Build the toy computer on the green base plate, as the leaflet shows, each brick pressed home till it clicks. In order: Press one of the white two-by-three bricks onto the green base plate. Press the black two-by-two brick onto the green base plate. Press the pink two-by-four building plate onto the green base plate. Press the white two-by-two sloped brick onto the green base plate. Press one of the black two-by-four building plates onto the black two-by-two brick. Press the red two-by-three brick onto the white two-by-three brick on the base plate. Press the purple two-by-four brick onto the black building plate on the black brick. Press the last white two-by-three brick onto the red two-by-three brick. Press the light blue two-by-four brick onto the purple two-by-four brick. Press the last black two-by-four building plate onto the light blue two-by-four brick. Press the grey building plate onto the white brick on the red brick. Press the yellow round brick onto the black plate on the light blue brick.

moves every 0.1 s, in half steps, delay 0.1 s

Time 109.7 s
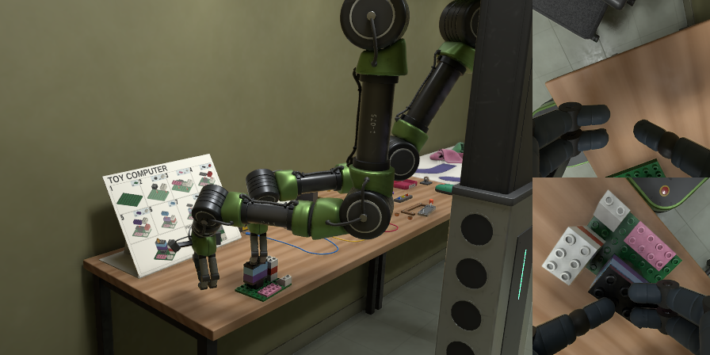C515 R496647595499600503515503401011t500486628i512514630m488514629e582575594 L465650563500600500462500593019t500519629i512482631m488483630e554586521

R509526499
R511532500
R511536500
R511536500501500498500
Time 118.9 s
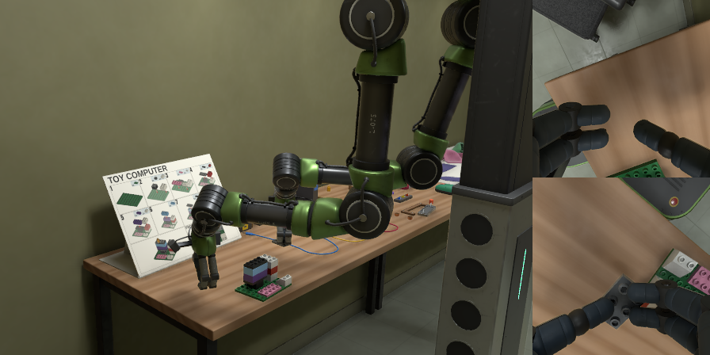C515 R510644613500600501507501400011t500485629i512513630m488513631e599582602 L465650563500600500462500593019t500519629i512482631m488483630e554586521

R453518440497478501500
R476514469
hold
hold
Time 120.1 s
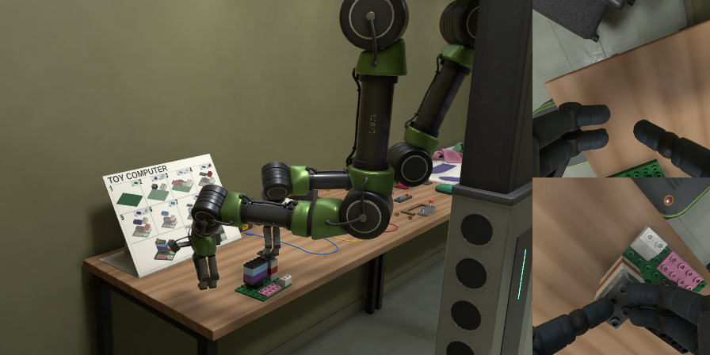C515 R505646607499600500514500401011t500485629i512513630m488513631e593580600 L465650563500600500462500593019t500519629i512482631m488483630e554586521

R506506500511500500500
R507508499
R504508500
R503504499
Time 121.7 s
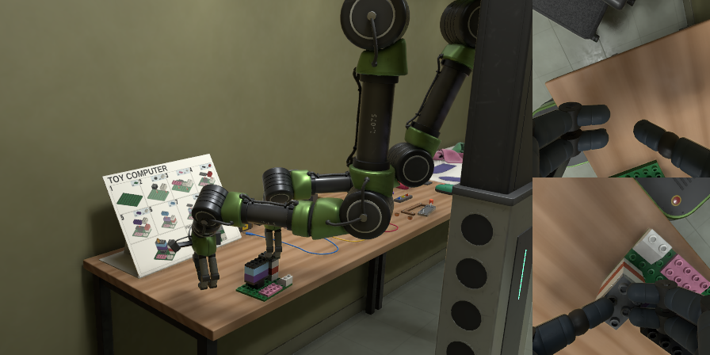C515 R506649607499600504514504401011t500485629i512513630m488513630e594580600 L465650563500600500462500593019t500519629i512482631m488483630e554586522

R507524499
R509528499
R509532499
R509534499
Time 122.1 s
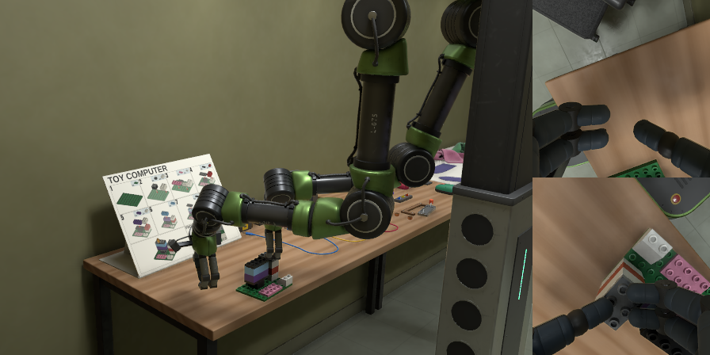C515 R506649607498600504514504401011t500485628i512513630m488513629e594580600 L465650563500600500462500593019t500519629i512482631m488483630e554586522

hold
hold
hold
hold
R511536500
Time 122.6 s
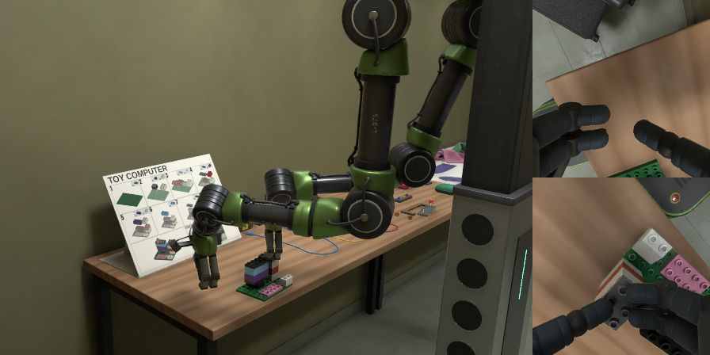C515 R506649607497600503515503401011t500485627i512513629m488513629e594580600 L465650563500600500462500593019t500519629i512482631m488483630e554586522

hold
R511538500
hold
hold
R511540500
R511542500
hold
R513544501
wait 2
R509530499t500503500i500497500m500498500
R507518499t500500501i500499500m500501500
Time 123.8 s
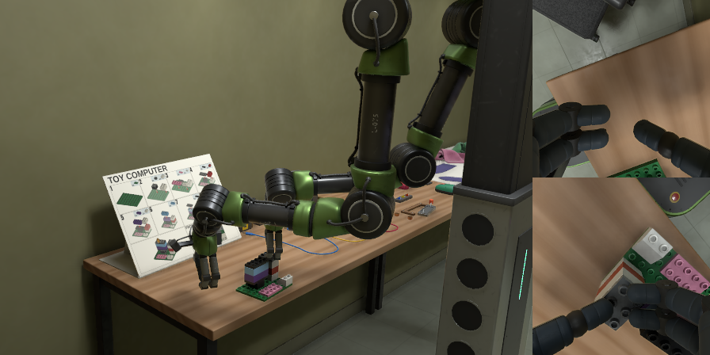C515 R506649607497600502515503401011t500485627i512513629m488513629e594580600 L465650563500600500462500593019t500519629i512482631m488483630e554586522

R503506499t500498500i500501500m500502500
R501496498
R501494498
Ri500501500 L504498502500502500500
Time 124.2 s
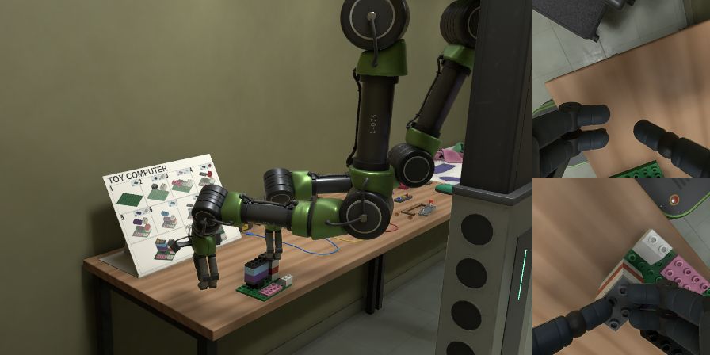C515 R506649607499600503515503401013t500483627i512514629m488513628e594581600 L465650563500600500462500593019t500519629i512482631m488483630e554586521

Rt500501500m500502501 L511492509500510500500
R504492502 L522488520500524500500
R511480509502502501500 L537482537500542500500
R525466523500504500500t500500501i500502501m500501501 L550478553499560502500
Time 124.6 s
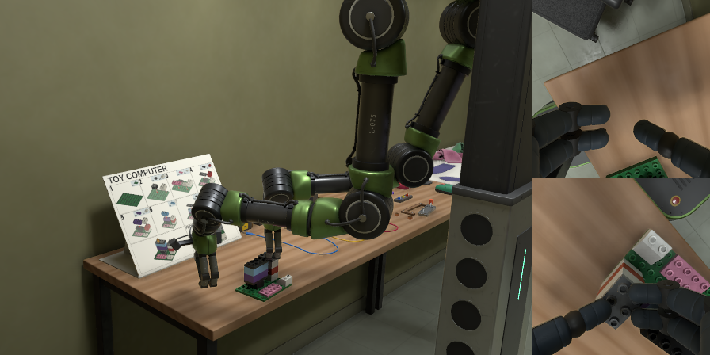C515 R506648607499600504514504401014t500484627i512515629m488515629e594580600 L466649565500600500469500595019t500519629i512482631m488483630e554586521

R554460552500510500500t500498502i500503501m500502501 L558476564500572500500
R584460581500518500500m500502501 L563476569500580500500
R608466602500522500500t500498502m500502501 L567480570500582500500
R618468613500524500500 L567484570500582500500
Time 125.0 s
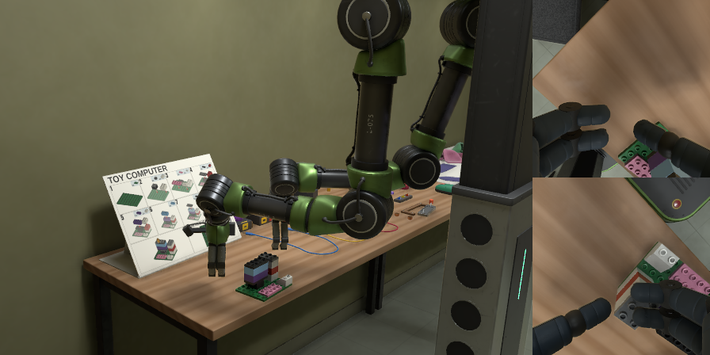C515 R515642616500600504508504400017t500482628i512517630m488517630e605584603 L475645575500600499509501600019t500519629i512482631m488483630e552586522

R621470616500524500500t500499501 L566486572500582500500
R623472617500526500500 L566488572501582498500
R621472616500526500500 L566490572501582498500
R621472616501526498500 L564492571501582498500
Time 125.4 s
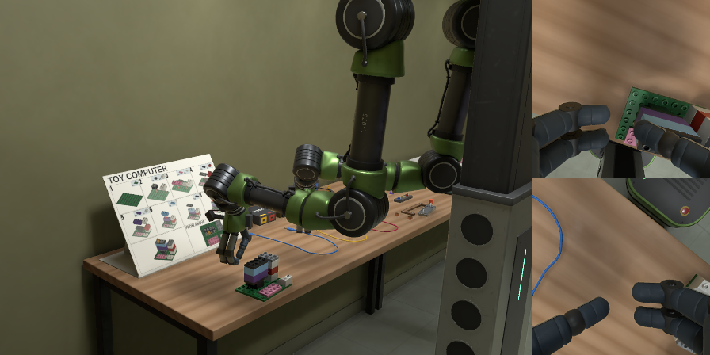C515 R534637636500600503494503400019t500481630i512517630m488518630e621586605 L486643588499600499553501584019t500519629i512482631m488483630e548586525

R621472616501524498500 L565496569500582500500
R621472616501524498500 L565498569500582500500
R623472617500526500500 L565500567500580500500
R623472617500526500500 L562502566501576498500
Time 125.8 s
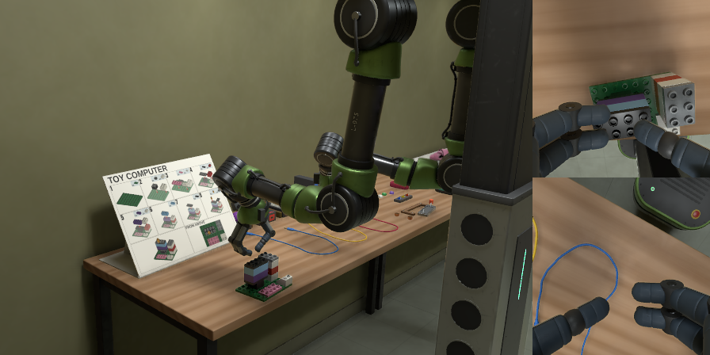C515 R554632655500600502480502402019t500481630i512517630m488518630e630586602 L496642599498600500586502551019t500519629i512482631m488483630e543585531

R621472616500526500500 L551504555501562498500
R621472616501524498500 L537506541501548498500
R621470618501524498500 L523506522500528500500
R621470618501524498500 L511502509500514500500
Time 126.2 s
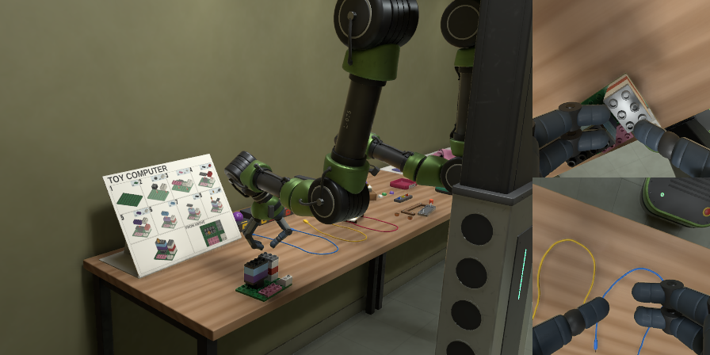C515 R573628675500600501466501406019t500481630i512517630m488518630e630586600 L504643609499600500598501518019t500519629i512482631m488483630e540584537

R621470618501526498500
R621470618502526501500
R621470618502526501500
R622472619500526500500
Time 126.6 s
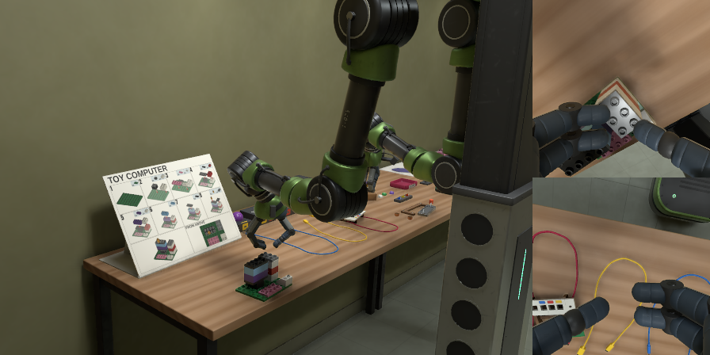C515 R593623694500600501453501412019t500481630i512517630m488518630e625586605 L505643609499600500599501515019t500519629i512482631m488483630e540584537

R622472619501524498500
R622470619501524498500
R622470619501524498500
R622468619501526498500
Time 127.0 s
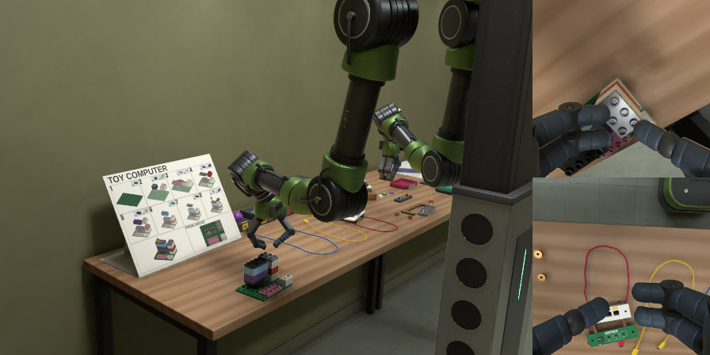C515 R612619714500600500441500419019t500481630i512517630m488518630e622584620 L505643609499600500599501515019t500519629i512482631m488483630e540584537

R622468619500526500500
R621468618500526500500
R619470617500524500500
R613470610501524498500
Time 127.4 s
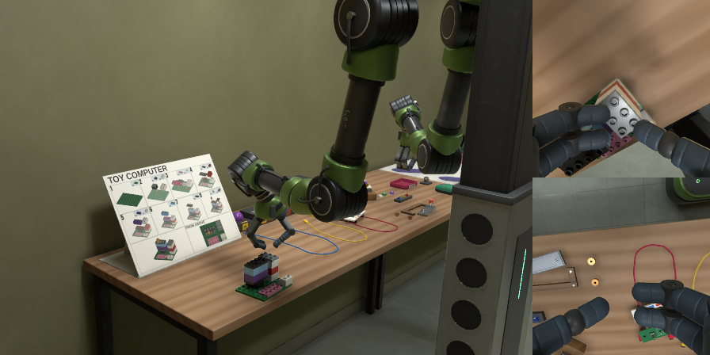C515 R632614734500600499430499429019t500481630i512517630m488518630e625579640 L505643609499600500599501515019t500519629i512482631m488483630e540584537

R595474590503520499500 L499500497
R572478568503516499500
R543486539
R521490517
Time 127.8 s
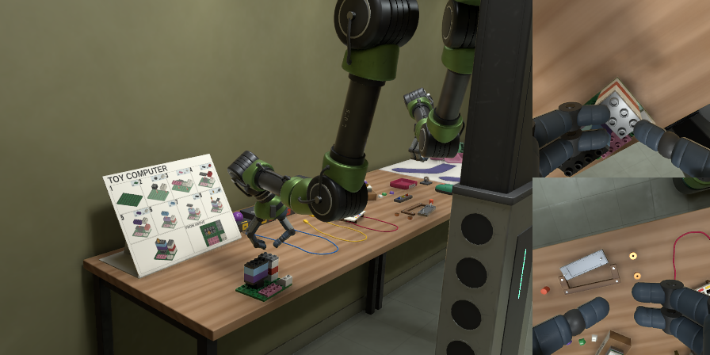C515 R647610749500600500422499437019t500481630i512517630m488518630e629572654 L505643609499600500599501515019t500519629i512482631m488483630e540584537

hold
hold
hold
hold
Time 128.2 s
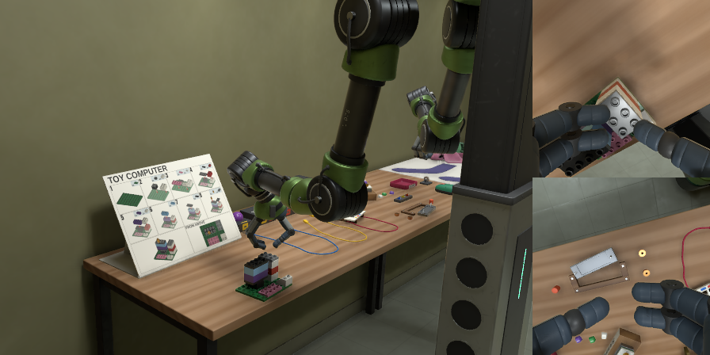C515 R649610750500600500422500438019t500481630i512517630m488518630e629571654 L505643609499600500599501515019t500519629i512482631m488483630e540584537

hold
R499498497
R496498494
L500498496
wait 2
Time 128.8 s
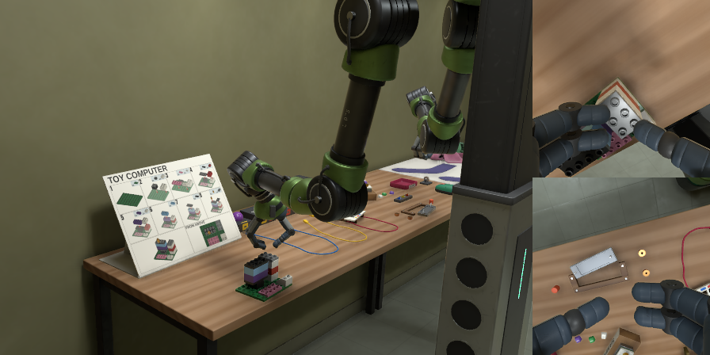C515 R648610750500600500422500438019t500481630i512517630m488518630e629571654 L505643609499600500599501515019t500519629i512482631m488483630e540584537

hold
L499512497501500498500
L497524497
L495530496
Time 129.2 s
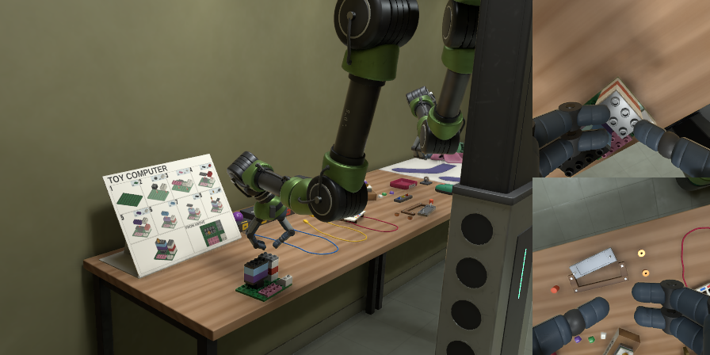C515 R648610750500600500422500438019t500481630i512517630m488518630e629571654 L505645609499600500599501515019t500519629i512482631m488483630e540584537

L497528497
L499518497
L501510498t500496500i500504500m500504500
L501504498t500495500i500505500m500505500
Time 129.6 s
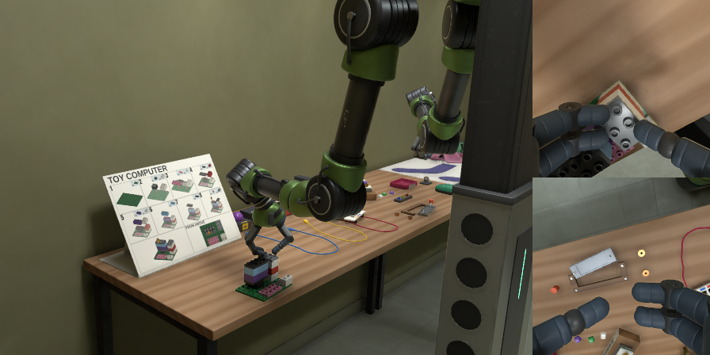C515 R648610750500600500422500438019t500481630i512517630m488518630e629571654 L504649609500600500599500515018t500518629i512483631m488483631e540584538

Lt500495500i500505500m500505500
L499502497t500495500i500505500m500500499
Lt500498499i500501499m500502499
Lt500497497i500502498m500503498
hold
Lt500498498
hold
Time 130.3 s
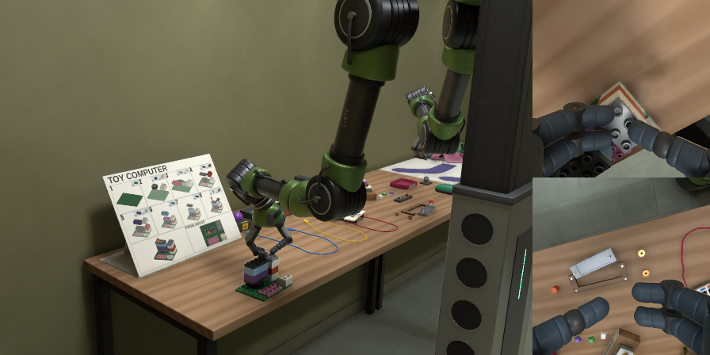C515 R648610750500600500422500438019t500481630i512517630m488518630e629571654 L504649609500600500599500515011t500514628i512486630m488486630e539584538

hold
L502508496t500497499i500503499m500503499
L502514496
L500518494t500496499m500504499
L500524494t500496498i500504498
L499530491
